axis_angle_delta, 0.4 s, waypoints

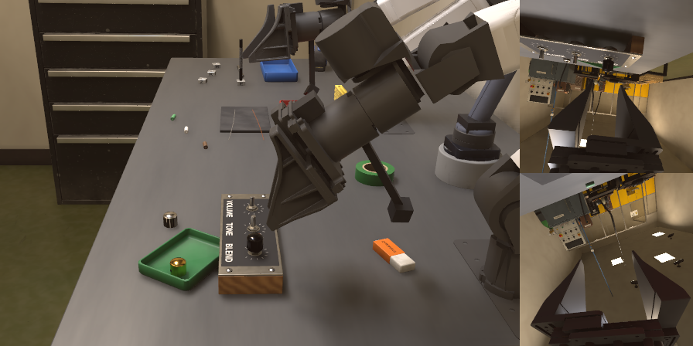R 348 -306 126, 98 15 -11, -14 98 12, 75. L 334 272 81, 80 -5 -60, 8 100 2, 40. Camera 385 849 393, -5 -91 -41, -100 4 2

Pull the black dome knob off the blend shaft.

left position: 1.3 -0.1 -1.2; rotation: -0.83 -0.47 -0.30 1.5; gripper: 3.6
